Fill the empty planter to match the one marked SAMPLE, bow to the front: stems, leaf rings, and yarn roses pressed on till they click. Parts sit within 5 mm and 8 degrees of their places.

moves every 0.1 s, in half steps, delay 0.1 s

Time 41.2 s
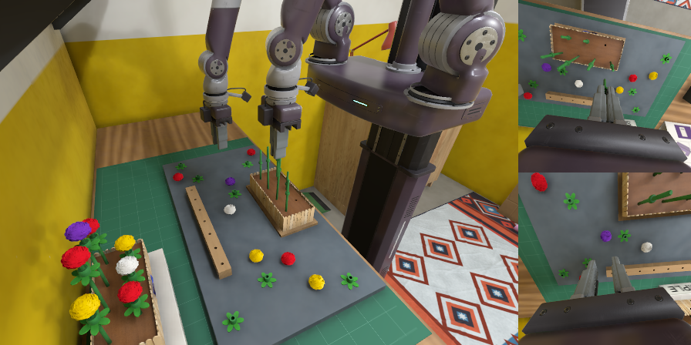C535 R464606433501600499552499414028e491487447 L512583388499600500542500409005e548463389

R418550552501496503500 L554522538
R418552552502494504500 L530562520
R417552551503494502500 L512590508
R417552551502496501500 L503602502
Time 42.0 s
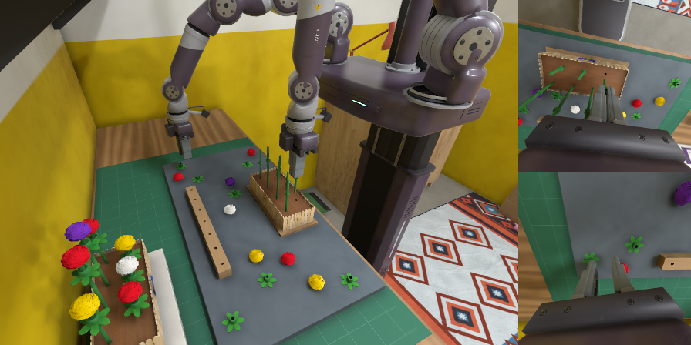C535 R430628454501600499558499418028e474518462 L521608395501600500542500409005e534482393

R472516518
R490506505501498503500 L504498498500498500500
R500500500
L503500499500500500500
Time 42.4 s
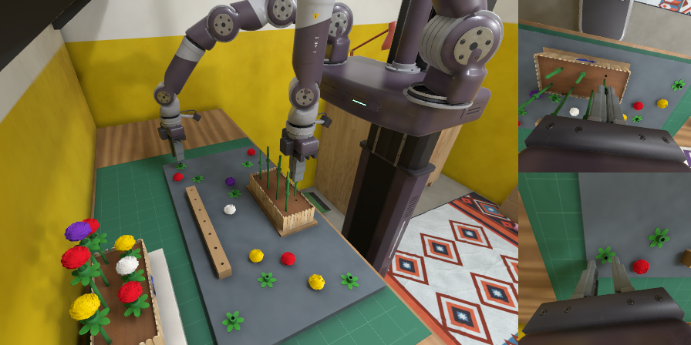C535 R425631457501600499559499419028e473523464 L521609395500600500543500410005e534482393

hold
hold
hold
R502498497
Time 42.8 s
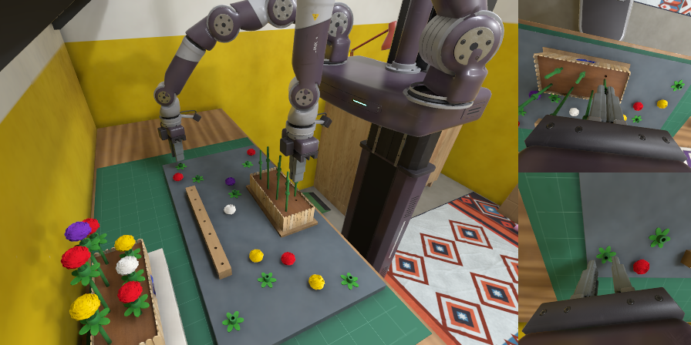C535 R425631457500600499559499419028e473523464 L521609395500600500543500410005e533483394

hold
hold
R503498499 L503500499
R506512499 L507506500
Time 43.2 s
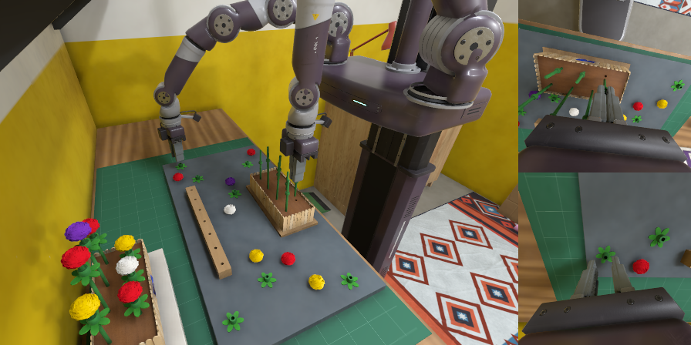C535 R425631457500600499559499419028e473523463 L521609395500600500543500410005e533483394

R507528497502500501500 L509512501
R507536497 L507516500
R504534498 L506518499
R504520498 L503522499
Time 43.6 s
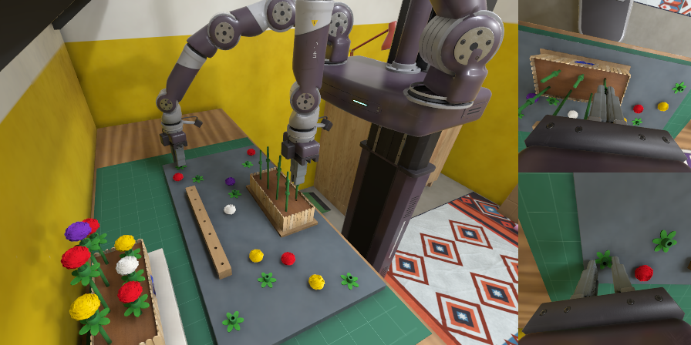C535 R426638457500600500559500419028e473530463 L522612395501600500543500410005e532486394

R503506499 L503526499
R503498499 L503528499
L503526499
L503518499
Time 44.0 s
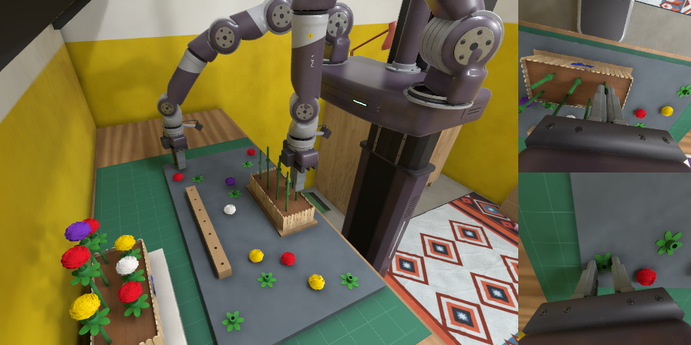C535 R426639457500600500559500419028e473531463 L523618395500600500543500410005e529491394

L503512499
hold
hold
hold
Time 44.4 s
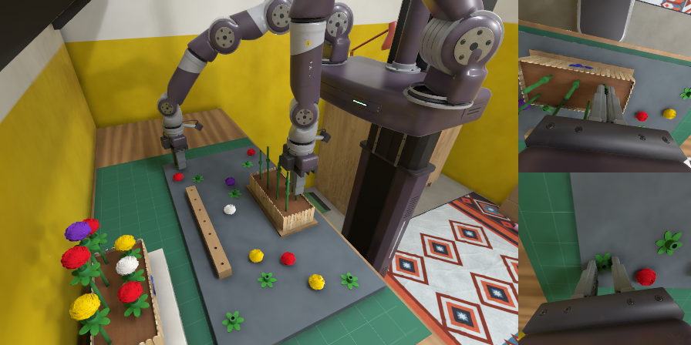C535 R426639457500600500559500419028e473531463 L523620395500600500543500410005e529493394

R503498499500500500472 L500500500500500500523
hold
L503498499
hold
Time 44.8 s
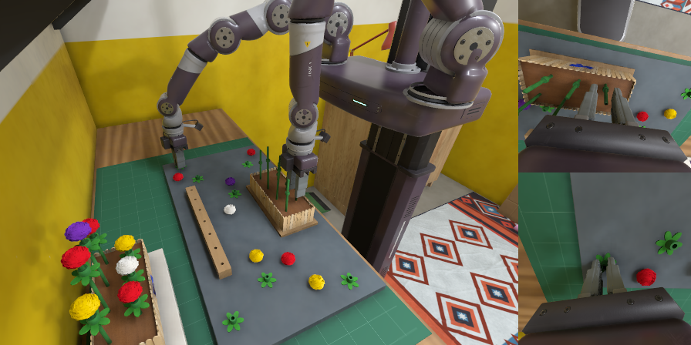C535 R426639457500600500559500419014e473531463 L522620395500600500543500410028e529493394

R504486498 L504488498
R507468497 L504468498e524472496
R520448491500502500500 L501438498
R546434480500504500500 L501410496500498500500
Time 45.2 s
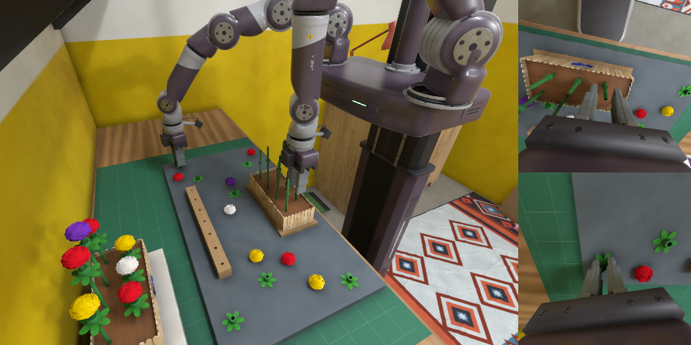C535 R427634456500600500558500419014e473524462 L522613395500600500543500410028e533487394

R567430470500506500500 L494400480500494500500
R582436462501506498500 L483410456500492500500
R589444458499506497500 L468438432500490500500
R592450455499506497500e523456484 L455474411501490498500e484488440
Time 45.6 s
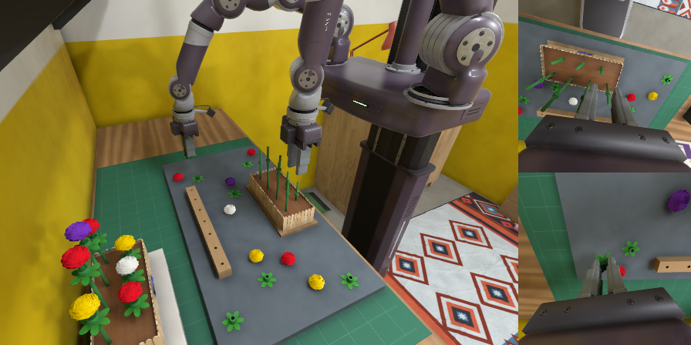C535 R442621449499600500555501416014e479504457 L519595387499600500547501412028e542472387

R593454456e541432467 L450506401499492497500e477502461
R593454456499504497500 L448528400498492499500
R597456458499506497500 L453540400499492502500
R595456457 L455540401499494502500
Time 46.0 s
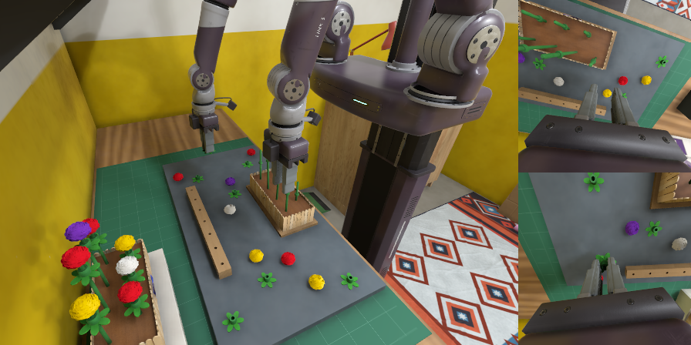C535 R461611440499600500552501414014e489490450 L508600367501600501552501415028e536479373

R597456458499504497500 L455542404497494501500
R597456458499506497500 L453542403497494501500
R595456457499506497500 L452544402498494503500
R595458457499504497500 L453544403498494503500
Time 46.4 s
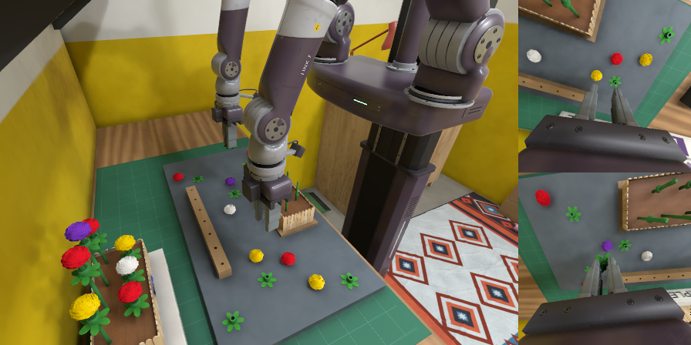C535 R480602431499600500548501412014e501479443 L498609346501600501556501417028e531491361

R595458457499504497500 L452546405497494501500
R595456457499506497500 L454548406497492501500
R591462459 L456554410499492502500
R583472464499504497500 L457562415498494503500
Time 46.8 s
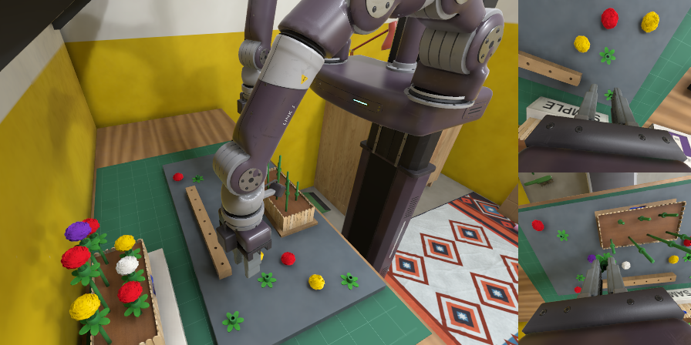C535 R499594422499600501546501411014e516470438 L488619327501600502560501420028e527509350

R566498472499504497500 L467564433496494502500
R543536482498506499500 L478556460496494502500
R522558493 L490540482
R508556498498504499500
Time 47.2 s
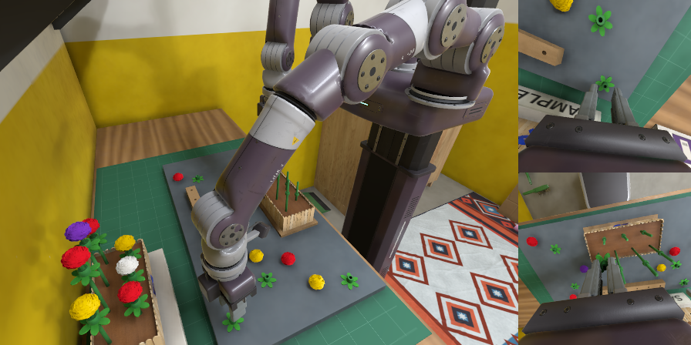C535 R509599418500600501543501410014e520474432 L483630317501600501563500422028e527527345

R502538501 L499504502499500502500
R501518503
hold
hold
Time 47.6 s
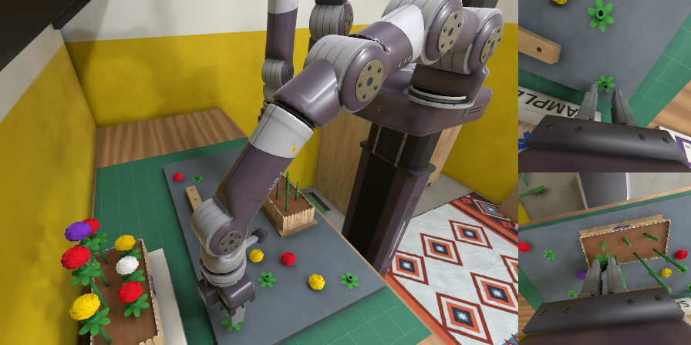C535 R509604418500600500541500409014e518478429 L483631317500600500563500422028e527527345

R502498501
hold
hold
R501500503
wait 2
R501498503
hold
R502500504 L502500501
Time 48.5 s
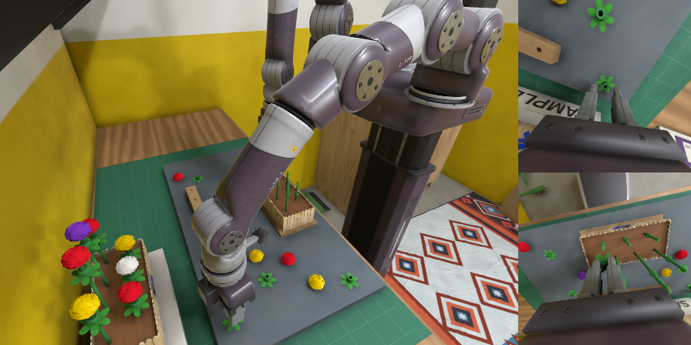C535 R509604418500600500542500409014e517478429 L483631317500600500563500422028e527527345

R510508507 L503512502
R518516509 L503526502500498500500
R518518509 L503534502
R515516507 L502532501
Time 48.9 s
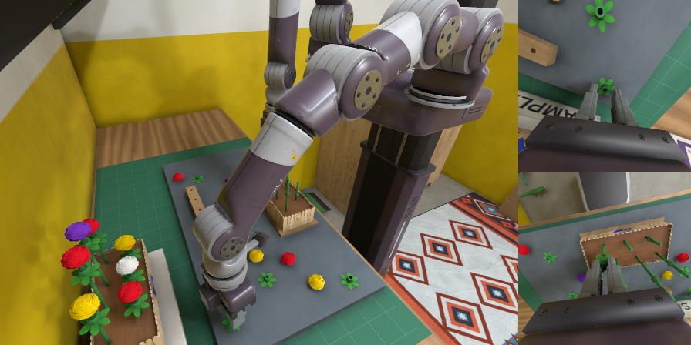C535 R511607419500600500542500409014e518480428 L483636317500600501563500423028e527532345

R508514505e501516496 L503520502
R505516503
R501520503
R501522503
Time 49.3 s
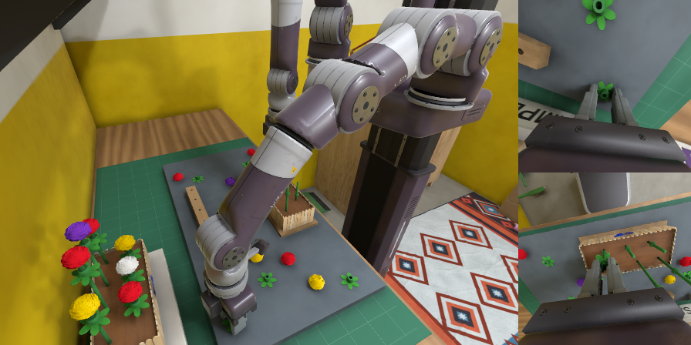C535 R512611419500600500542500409014e517484427 L483639317500600500563500423028e527535345

R501526503e483526479 Le498504499
R502530501
R502532501
R501528503
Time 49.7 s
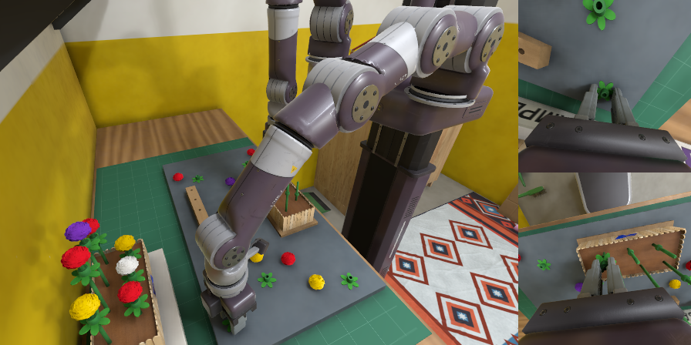C535 R512617419500600501542500409014e515490423 L483639317500600501563500423028e527535345

R501518503
R501512503
R502506501
hold
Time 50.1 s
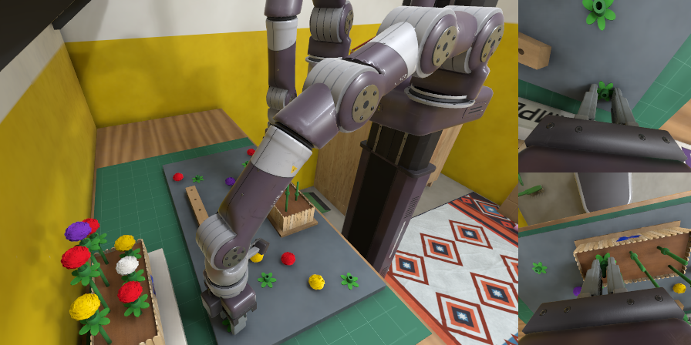C535 R512620420500600500542500409014e514493422 L484639317500600500563500423028e527535345

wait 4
L501496503
hold
hold
L501498503
hold
R501500503500500500514 L501498503498500499472
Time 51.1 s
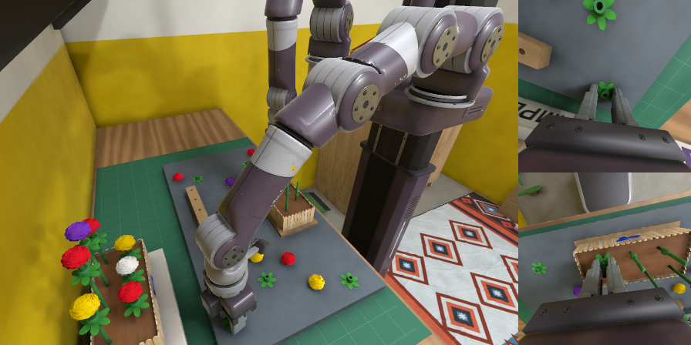C535 R512620420500600500542500409014e514493422 L483639317500600501563500423028e527535345

hold
hold
hold
R502496501 L503494502
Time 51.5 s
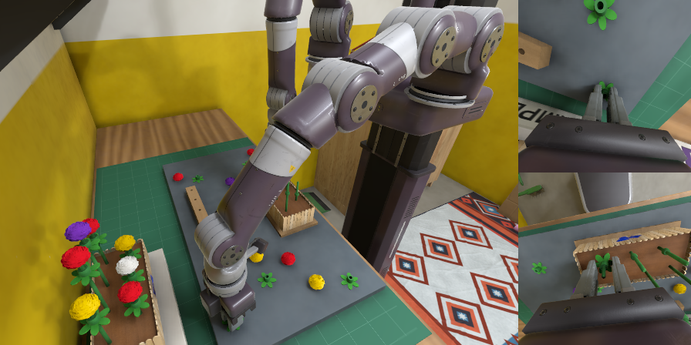C535 R512621420500600500542500409028e514493422 L483639317501600500563500423014e527535346

R502482501 L504482505
R501462503 L505466510
R501440503 L515448531500502500500
R499432509 L526438555500504500500
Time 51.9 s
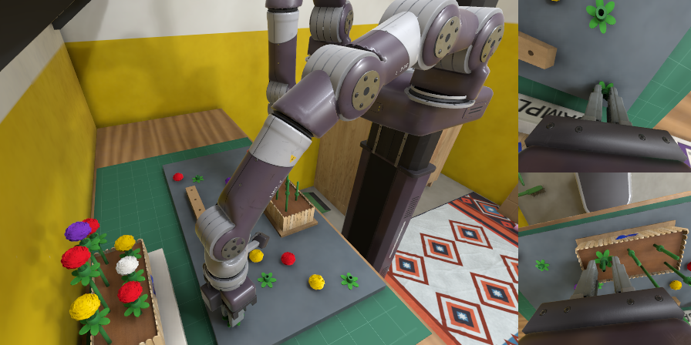C535 R512614419500600500542500409028e516486424 L484633319500600500563500422014e526526346

R488450526500502500500 L534430572500506500500
R475478546500504500500 L539430580501506498500
R463510564500504500500 L539432583501506498500
R454534578500504500500 L539434583501506498500
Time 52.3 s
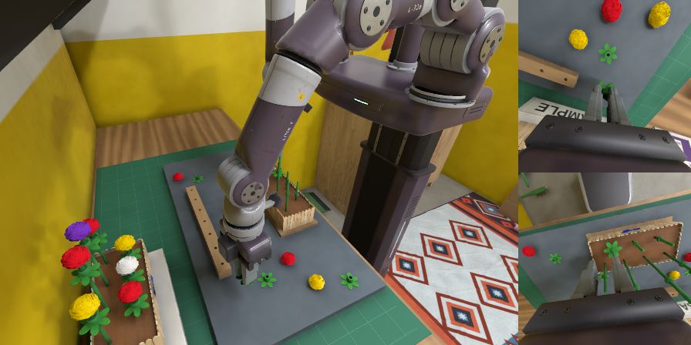C535 R507608427500600500540500408028e512481432 L492619335499600499560499420014e527504354

R449546582500504500500 L539434583504506498500
R452550581502504501500 L539434583504506498500
R453554579501504503500 L541436584501506498500
R456556579501504503500 L541436584501506498500
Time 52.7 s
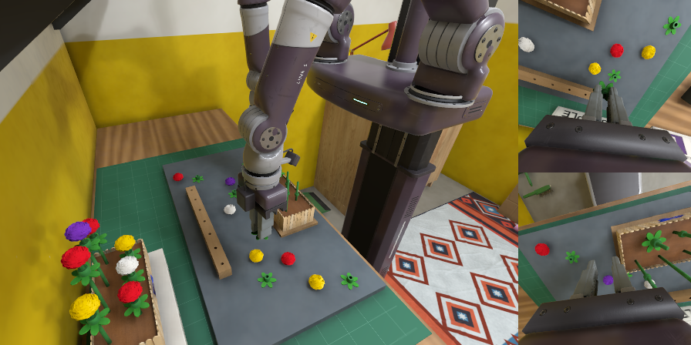C535 R497619444501600499537499407028e496491444 L500605352499600499556500417014e532487365

R455554576 L541434584502506497500
R458550573502504501500 L539434583502506497500
R467540558 L540436581501506498500
R478528541 L540436581
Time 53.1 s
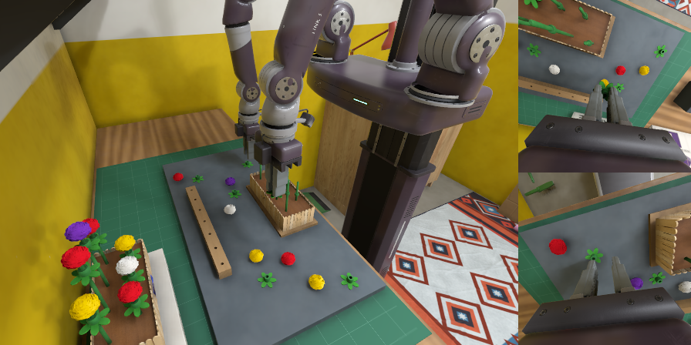C535 R488629458501600499535498406028e487502458 L508592369499600499552499415014e540473377

R489514521 L542436582503504499500
L541440579503506499500
L540454578501508498500
L535478571501506498500
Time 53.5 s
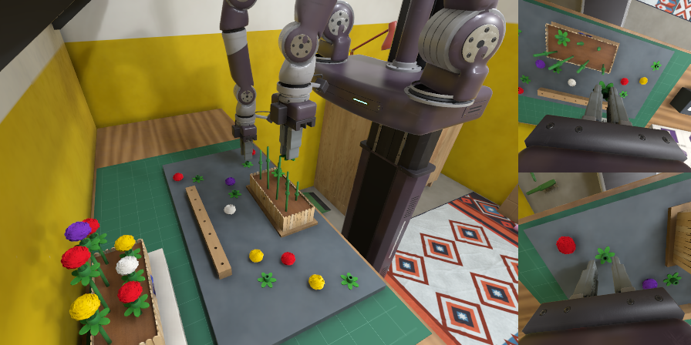C535 R487631461501600499535499406028e485504461 L516580386499600499549499413014e551462387

Re474502493 L526522552502506497500e511494519
L516564534504508498500
L506592516503508499500
L501598506
